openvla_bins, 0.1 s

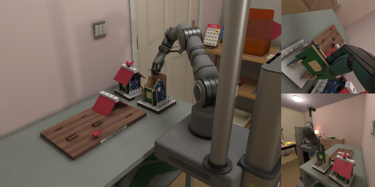R 90 -108 1383, -6 84 54, -68 36 -64, 0, tips 12 34 104, 17 46 105, 3 46 105. Base. Camera 688, -3 -89 -45

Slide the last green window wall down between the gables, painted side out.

128 130 129 128 128 128 0 128 128 128 128 128 128 128 128 128 128 128 128
